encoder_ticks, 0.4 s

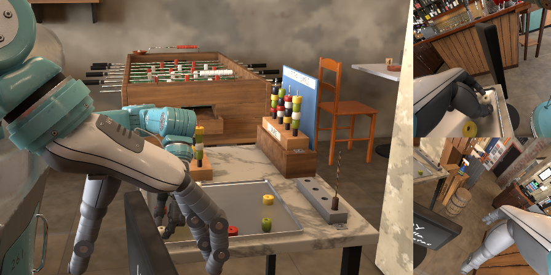R joints 161 79 -88 116 100 -104 39, 431 -369 231, 0 0 -100, 100 0 0, 96, tips 15 -12 123, 21 106 124, 4 106 125. L joints 101 43 -73 119 103 -63 15, 435 40 24, -34 -15 -93, -41 91 0, 15, tips 16 -25 124, 15 -67 125, 7 -43 74. Torso joints 118. Base. Camera 457 -692 447, 9 95 -31, 100 -9 -1
3881,2944,1048,3370,3190,866,2489,96,15,-12,123,21,106,124,4,106,125,3196,2536,1216,3400,3222,1336,2217,15,16,-25,124,15,-67,125,7,-43,74,118,0,0,2048

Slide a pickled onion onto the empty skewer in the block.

3881,2944,1048,3371,3190,866,2489,96,15,-12,123,21,106,124,4,106,125,3191,2537,1214,3401,3218,1339,2214,6,15,-31,124,16,-59,125,6,-43,74,118,0,0,2048
